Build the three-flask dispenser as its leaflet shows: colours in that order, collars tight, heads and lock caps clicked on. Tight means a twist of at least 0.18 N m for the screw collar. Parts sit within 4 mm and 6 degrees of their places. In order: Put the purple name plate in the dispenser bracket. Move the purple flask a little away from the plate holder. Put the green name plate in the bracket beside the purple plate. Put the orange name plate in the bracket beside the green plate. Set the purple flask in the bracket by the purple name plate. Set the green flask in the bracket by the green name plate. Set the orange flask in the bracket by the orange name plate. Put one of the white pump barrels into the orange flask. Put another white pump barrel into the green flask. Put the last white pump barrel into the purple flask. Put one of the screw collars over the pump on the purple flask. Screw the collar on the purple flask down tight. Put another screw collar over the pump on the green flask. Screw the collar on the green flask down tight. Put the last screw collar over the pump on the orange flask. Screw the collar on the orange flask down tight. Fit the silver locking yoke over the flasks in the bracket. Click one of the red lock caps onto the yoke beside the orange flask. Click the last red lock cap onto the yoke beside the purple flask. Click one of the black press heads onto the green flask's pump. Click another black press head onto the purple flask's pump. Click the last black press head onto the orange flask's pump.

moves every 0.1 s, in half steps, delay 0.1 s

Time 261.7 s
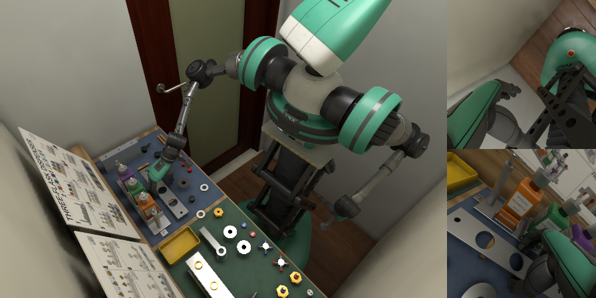C550 R434744407499600501424500435057t515511624i524582625m507582625r490540567l478539560e471674504 L603755393476556579436429530096t515512623i521394624m504394625r487393622l472396602e660683415

R500514500
R500512500
R502510501e497498497
hold
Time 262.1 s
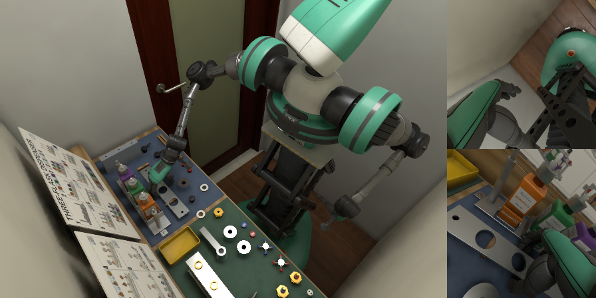C550 R434746407499600501424500435058t515511624i524583625m507583625r490540567l478539560e471674503 L603755393476556579436429530096t515512623i521394624m504394625r487393622l472396602e660683415

hold
Rt500504500i500497500m500497500
Rt500506500i500495500m500495500
Ri500495500
Rt500505500i500495500m499500500
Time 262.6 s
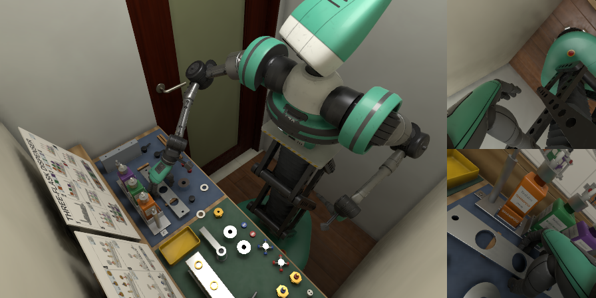C550 R434746407499600501424500435050t515515624i524580625m507580625r490540567l478539560e471674503 L603755393476556579436429530096t515512623i521394624m504394625r487393622l472396602e660683415

Rt500499500i500495500m500502500
Rt500505500i500498500m500497500r500500499l501500499
Rt501516497i499493499m500491498r500500497l501500498
Rt502528494i499489498m500486497l501500497
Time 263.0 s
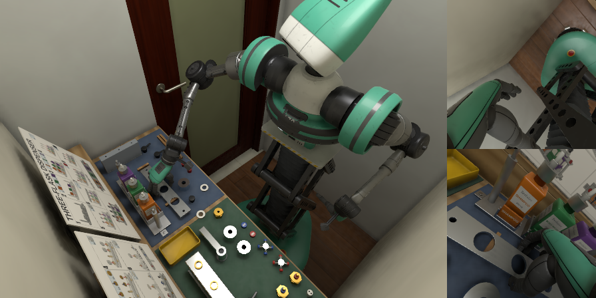C550 R434746407499600501424500435046t515516624i524577625m506578625r490540566l479539559e471674503 L603755393476556579436429530096t515512623i521394624m504394625r487393622l472396602e660683415

Rt502528493i499487498m500487497r500500497
Rt502529493i499485498m499485497r500500497l501500497
Ri499485497m499485496r500500497
Rr500500497l500500498
Rm500486496r500500497l500500498
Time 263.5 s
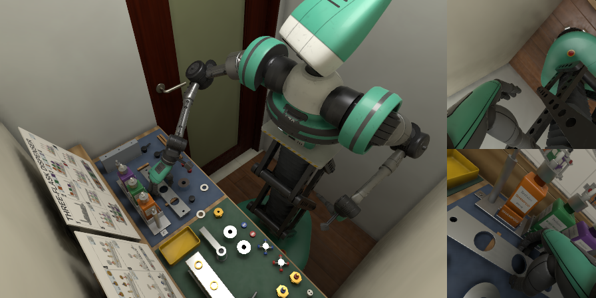C550 R434746407499600500424500435044t515517624i524576625m506577625r490540561l479539555e471674503 L603755393476556579436429530096t515512623i521394624m504394625r487393622l472396602e660683415

hold
Rt503529492r500501497l500501498
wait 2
R500474500r500501499l500501499
R498448499
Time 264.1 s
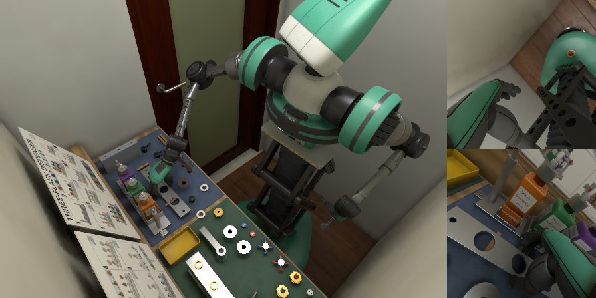C550 R434746407499600501424500435044t515518624i524576625m507577625r490541558l479540552e471673504 L603755393476556579436429530096t515512623i521394624m504394625r487393622l472396602e660683415

R496418499
R495402496502502501500r499501499l500501499
R490392492
R485390488502500501500
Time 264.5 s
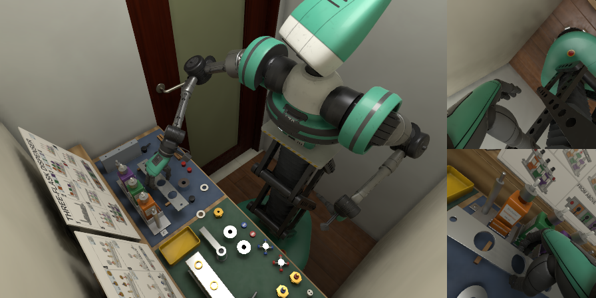C550 R433728407499600501423500436044t515518624i524577625m507577625r490542557l478542551e468667505 L603755393476556579436429530096t515512623i521394624m504394625r487393622l472396602e660683415

R476392485504500501500
R468398478503500503500
R454406468503500503500
R444420460
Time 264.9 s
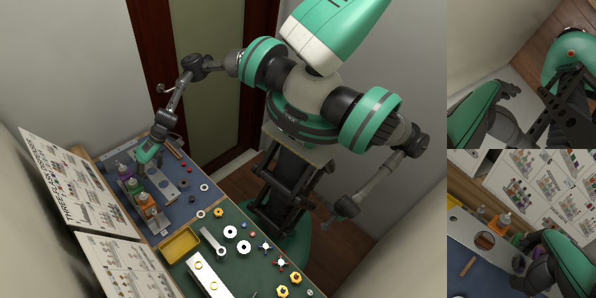C550 R427706403497600503423499436044t515518624i524577625m507577625r490542556l478542551e465665499 L603755393476556579436429530096t515512623i521394624m504394625r487393622l472396602e660683415

R436452455502500501500
R436486455e486506435
R455520471501500503500e493506461
R481540489
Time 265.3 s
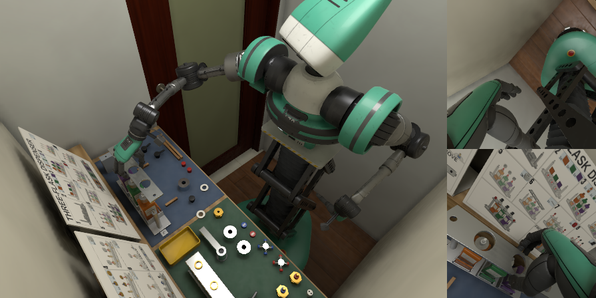C550 R414698394497600504423501436044t515518624i524577625m507577625r490542556l478542551e461666486 L602755393476556579436429530096t515512623i521394624m504394625r487393622l472396602e660683415

R498550499
R502542501
R502526501
hold
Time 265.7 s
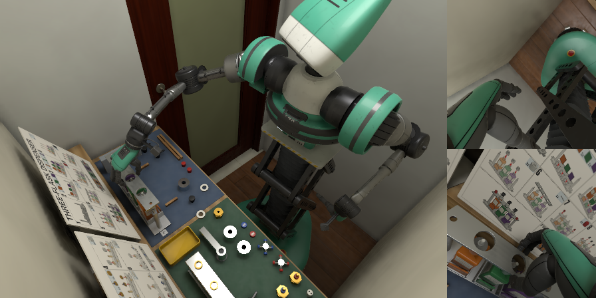C550 R413708393496600505423500436044t515518624i524577625m507577625r490542556l478542551e462669487 L603755393476556579436429530096t515512623i521394624m504394625r487393622l472396602e660683415

R500500500
hold
hold
R500506500500502500500
